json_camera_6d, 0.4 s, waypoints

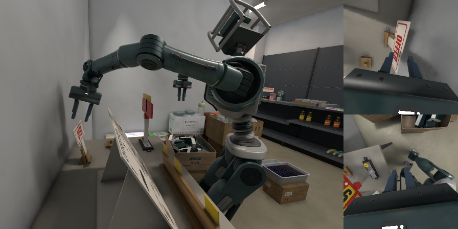R 63 -100 1034, -6 98 19, 93 -1 37, 20. L -384 12 662, -32 94 9, -88 -25 -40, 38. Base. Camera 377, 7 -98 -20
{"right": {"position": [0.063, -0.100, 1.034], "rotation": [-0.366, -0.202, 0.908, 0.928, -0.011, 0.372], "gripper": 0.020}, "left": {"position": [-0.384, 0.012, 0.662], "rotation": [0.358, 0.211, -0.910, -0.878, -0.254, -0.405], "gripper": 0.038}, "base": [0.000, 0.000, 0.000]}

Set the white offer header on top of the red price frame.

{"right": {"position": [0.063, -0.100, 1.034], "rotation": [-0.367, -0.200, 0.908, 0.928, -0.011, 0.372], "gripper": 0.020}, "left": {"position": [-0.397, 0.055, 0.667], "rotation": [0.358, 0.211, -0.910, -0.878, -0.257, -0.405], "gripper": 0.038}, "base": [0.000, 0.000, 0.000]}
